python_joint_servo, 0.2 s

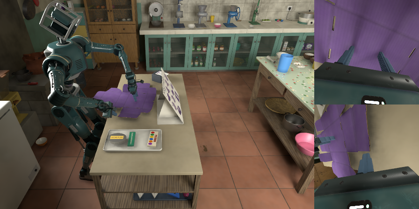R joints 81 69 -126 120 52 -17 75, 373 -201 47, 34 52 -78, 0 -83 -55, 0. L joints 79 21 -112 85 70 -60 73, 496 85 17, 18 0 -98, 0 -100 0, 70. Torso joints 425. Base. Camera 734 -1469 980, -3 83 -55, 100 3 -1
right.servo_j([1.416, 1.205, -2.194, 2.098, 0.909, -0.298, 1.307])
right.gripper.move(0.000)
left.servo_j([1.377, 0.373, -1.948, 1.479, 1.226, -1.053, 1.265])
left.gripper.move(0.070)
torso.move(0.425)
base.move(0.000, 0.000, 0.000)

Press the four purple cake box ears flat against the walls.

right.servo_j([1.403, 1.198, -2.197, 2.081, 0.914, -0.273, 1.302])
left.servo_j([1.368, 0.351, -1.948, 1.460, 1.226, -1.056, 1.269])
